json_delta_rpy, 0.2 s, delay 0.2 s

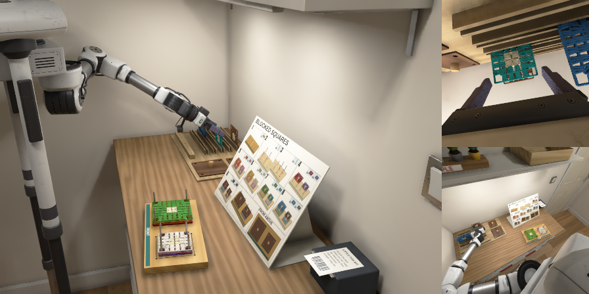R 834 26 96, 78 -20 -59, 24 97 0, 104. Base. Camera -34 -1385 702, 49 78 -38, 85 -53 0

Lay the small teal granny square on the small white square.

{"arm": {"position": {"x": 0.2, "y": 0.1, "z": -0.3}, "rotation": {"roll": -0.2, "pitch": 0.4, "yaw": 0.0}, "grip": 0.52}}
